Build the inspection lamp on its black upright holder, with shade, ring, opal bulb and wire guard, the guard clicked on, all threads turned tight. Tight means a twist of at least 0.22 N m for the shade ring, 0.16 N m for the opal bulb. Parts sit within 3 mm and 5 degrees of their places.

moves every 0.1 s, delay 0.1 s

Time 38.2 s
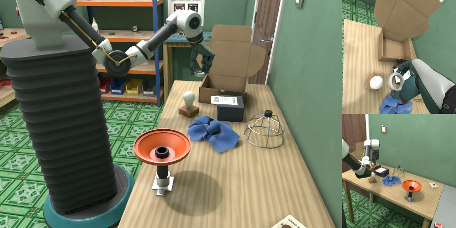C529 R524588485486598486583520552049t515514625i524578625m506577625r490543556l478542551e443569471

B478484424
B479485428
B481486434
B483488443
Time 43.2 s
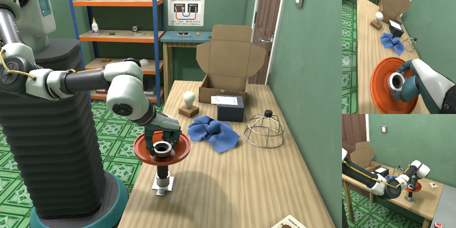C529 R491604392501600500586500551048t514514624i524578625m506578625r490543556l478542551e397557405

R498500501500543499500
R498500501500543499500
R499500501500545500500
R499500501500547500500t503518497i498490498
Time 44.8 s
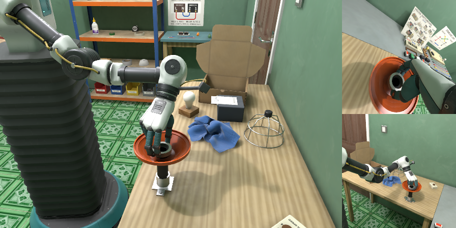C529 R491604392499600499448499414048t516514624i523578625m506577625r490543556l478542551e429556442

hold
R497499501499500500500
hold
hold
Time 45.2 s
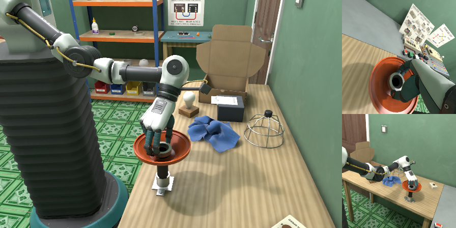C529 R491604392499600499448499415048t515514624i523578625m506577625r490543556l478542551e429556442

Rt500509499i499495499m500496499
Rt500499500i500499500m500499500
Rt500498500i500502500m500502500
Rt500497500i500504500m500504500
Rt500496500i500507500m500508500r500499502l500499501
Rt499496500m500506500r500499504l501498505
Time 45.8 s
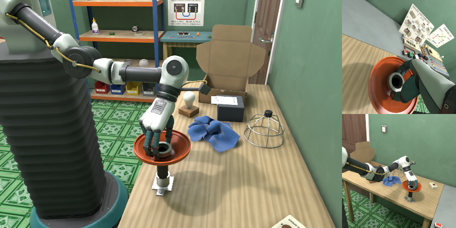C529 R491605392498600499448498415057t515510624i524582625m506582625r490542557l478541551e428556442

Rt500498500l500499504
Rr500499506l501498504
R500497501500491500500t500503500i500499500m500498500l501499504
R500496502500475500500r500499505l501500504
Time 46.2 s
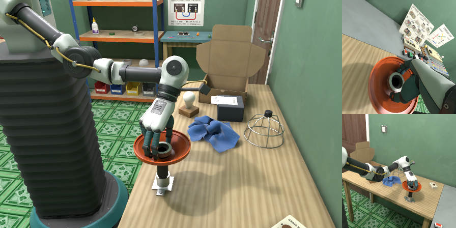C529 R491605392498600499456498410061t515509624i524585625m506584625r490541564l479539557e428557442

R499495501500463499500r500500502
R498496501501455499500r500500502
R498497501501448500500l500500501
R499498501500443500500
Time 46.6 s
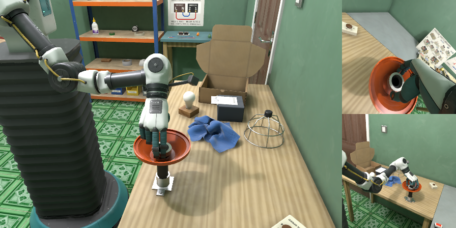C529 R491604392499600500513500401059t515510624i524584625m506583625r490540566l479539559e411570437

R499498501500442500500
R500498501500442500500
R500498501500442500500
R499497501501446499500
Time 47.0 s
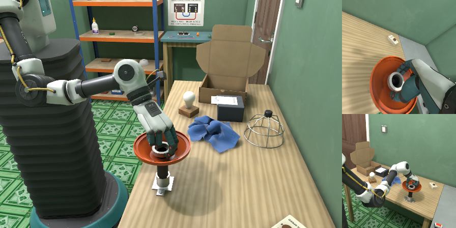C529 R491604392499600498582500443058t515510624i524584625m506583625r490540566l478539560e393572421

R499497501501449500500
R500498501501452500500
R500498500501455500500
R500498500501456500500
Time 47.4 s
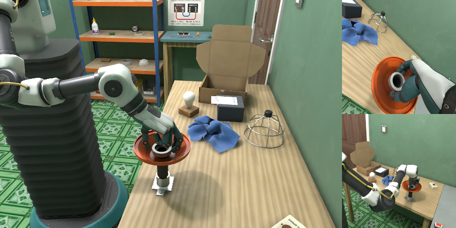C529 R491604392500600498600500509058t515510624i524584625m506583625r490540566l478539560e389562407

R500497499501457500500
R500498499501457501500
R500498500501458500500
R500497502501462500500
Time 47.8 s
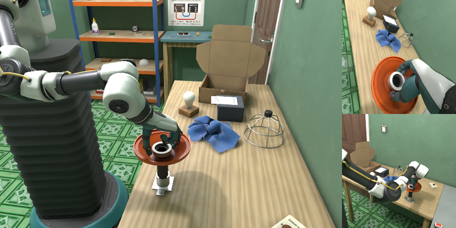C529 R491604391500600500576500565058t515510624i524584625m506583625r490540566l478539560e402555406

R500497502500469500500t500505500i500495500m500495500
R499498502500480500500t500513500i500488500m500488500
R498499502500494500500i500488500m500488500
R497499500499512500500t500502500i500501500m500500499
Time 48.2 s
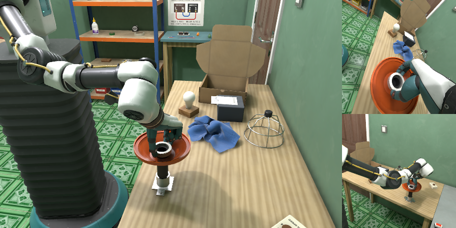C529 R492604392500600500553500585049t515513625i524577625m506577626r490540566l478539560e413550410

R497500499499528500500t500510499i499500500m500499499r500500498l501500498
R497500500500536500500t501517498i499496500m500495498r500500497
R498499501500540500500t502517497i499492499m499491498l501500497
R499499502500543500500t502517497i499489498m499488497r500500497
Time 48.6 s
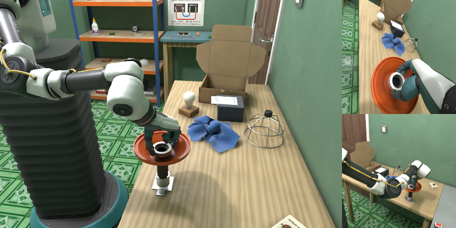C529 R491604392499600500585501552049t515516624i524580626m506580625r490540564l479539558e397557405

R499499502500544499500r500500497l501500497
R499499502500543499500r500500497
R499499501500544499500i499490499m500489498r500500497l500500498
R499499501500548500500r500501497l500500498
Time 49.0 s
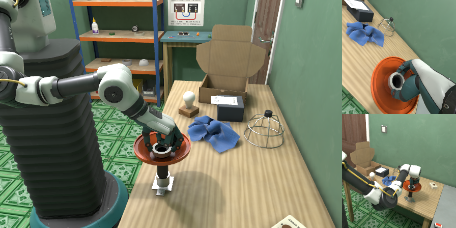C529 R491604392500600500600500493048t515516624i524579625m506579625r490540560l479539554e389564409

R499499501499550500500
R499499501499552500500r500501497l500501498
R499499501499555500500
R499499501499555500500
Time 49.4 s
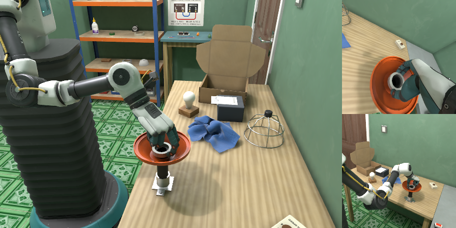C529 R491604392500600501562501421048t516516624i524579625m506579625r490541557l478540552e396573425

R499499501499555500500t499517497r500501499l500501499
R498499501499555500500
R498499501499553500500
R498499501499544500500
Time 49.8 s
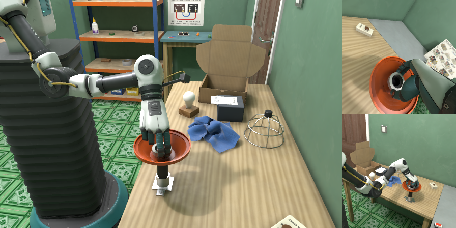C529 R491604392500600500497500400048t516515624i524579625m506579625r490542556l478541551e414568439

R498498501499532500500t500514498i499493499m500492498r500501499
R498498501500518500500t500506500i500497500m500497500r500501500
R498497501500504500500t500499500i500501500m500501500r500499500
R498497501500482500500t500497500i500503500m500503500r500499500
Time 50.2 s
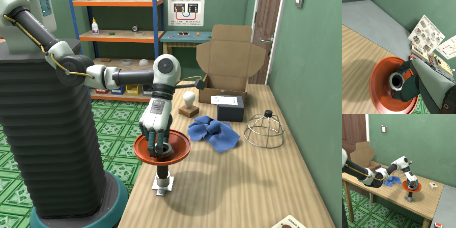C529 R491604392500600500468500405050t516514624i524579625m506579625r490542556l478541551e422563441

R498498501500460500500t500496500i500504500m500504500
R498498501500449500500
R499497500500446500500i500502500r500500502l500499501
R500497500500446499500r500499502l500499503
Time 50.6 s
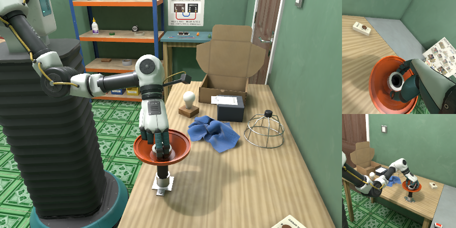C529 R491604392499600500532501405058t516510624i524583625m506583625r490542557l478541551e406572434

R500497501500446499500t499500500r500499506
R500498502500445499500r500499504l501499506
R500497502500445499500
R500497501500448499500r500500502
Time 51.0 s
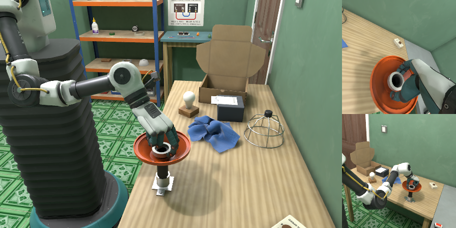C529 R491604392499600499593500464058t515510624i524583625m506583625r491540562l479539558e391570417

R500497501501451500500l500500502
R500497501501453500500r500500502
R501497501501455499500r500500502
R501497501501457499500
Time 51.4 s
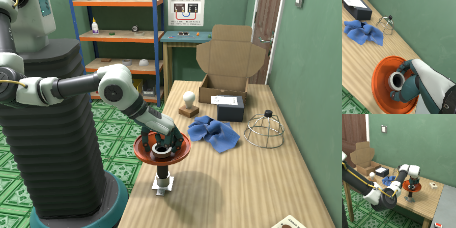C529 R491605392499600499596501529058t515510624i524584625m506584626r491540564l478539559e391561406

R500497500501458500500r499500502
R500497500500457500500
R500497501500460500500r500500501
R500497502500467500500t500501500i499499500m500499500
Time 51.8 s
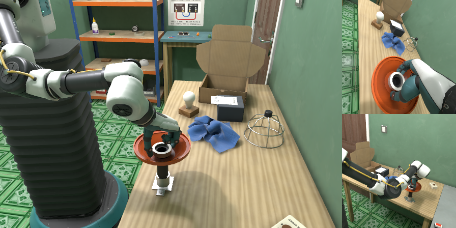C529 R491604391500600499569501573058t515510624i524584625m506584626r490540566l478539559e406554408

R499498503501478500500t500512500i499488500m500488500
R498499502500490500500i500488500m500488500
R498499500499507500500t500500499i500493500m500493500
R497499500499524500500t500507499i500500499m500499498r500500499
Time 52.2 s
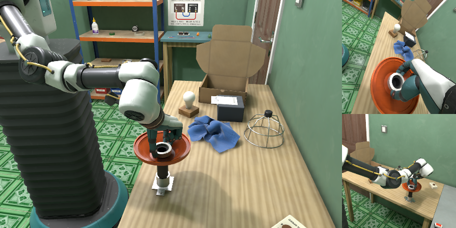C529 R491604392500600500560500580051t515512624i524577626m506577626r490540566l478539559e412551410

R497499499500535500500t501515498i499498499m500497498r500500497l500500497
R497499500500539500500t502519498i499495499m500494498l501500497
R499499501500542499500t503516498i499492499m500491498r500500497
R499498502500543499500t503516498i499489499m499488498r500500497l501501498
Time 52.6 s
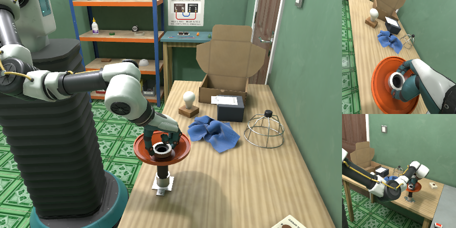C529 R491605392499600500590501543049t515516624i524580625m507580625r490540563l479539556e395558405

R499498502500544499500l501501498
R499499502500544499500r500500497l500500498
R499499502499547500500r500500497l500500498
R499499501499550500500
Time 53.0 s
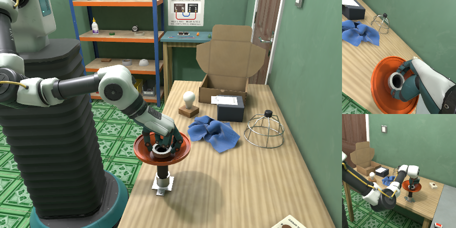C529 R491605392500600500598500481048t516516624i524579625m506579626r491540559l479540554e389566411

R499499501499552500500t501516498m500490498r500501498l500501498
R499499501500553499500
R499499501499555500500
R499499501499555500500t500517497r499501499l500501499
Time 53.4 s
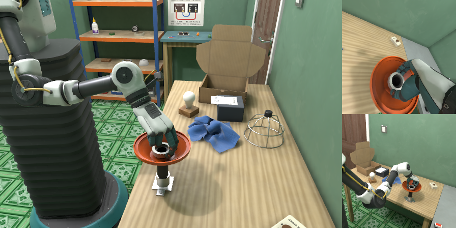C529 R491605392500600501558501419048t516515625i524579625m506578626r491541557l479541552e399573428

R499499501499555500500
R498499501499554500500
R498498501499547500500t500518497r500501499
R498498501499537500500
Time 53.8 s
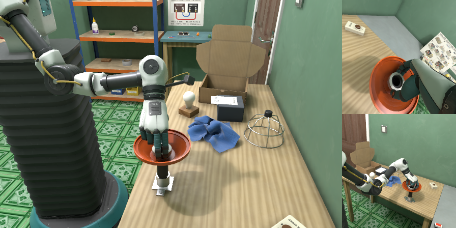C529 R491605392500600500480500402048t516515624i524578625m506578626r490542556l478542551e417567440

R498498501500522500500
R498498501500510500500
hold
hold
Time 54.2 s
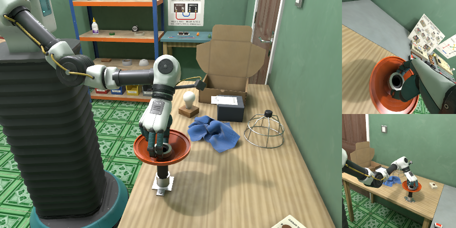C529 R491605392500600500466500406048t516515624i524578625m506578626r490542556l478542551e422562441

Rt500513498i499494499m500494498
R498497501500496500500t500504500i500498500m500498500
R498497501500478500500t500499500i500501500m500501500
R499497501500458500500t499497500i500503500m500503500
R499497501500448500500t499496500i500504500m500505500
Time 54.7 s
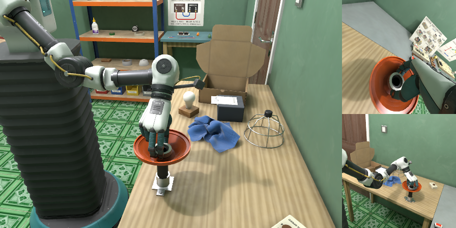C529 R491605392500600500486500401051t516513625i524580625m506579626r490542556l478542551e415568439

R499497501500445500500
R499498501500446500500r500499501l500499501
R500498501500445499500r500497503l500500503
R500498501500445499500r500499506l500499504
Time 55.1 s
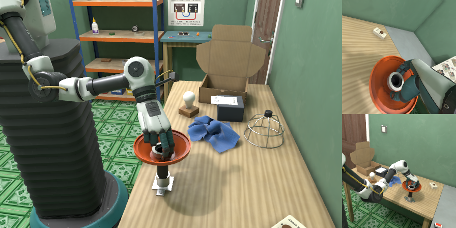C529 R491605392499600500559501420059t515510625i524583625m506584626r490542557l478541552e397573426

R500497501500446499500r500500504
R500497501501449499500r500500503l501497504
R500497501501452500500r500500502l501498503
R500497501501454500500t500501500r500500502l501499503
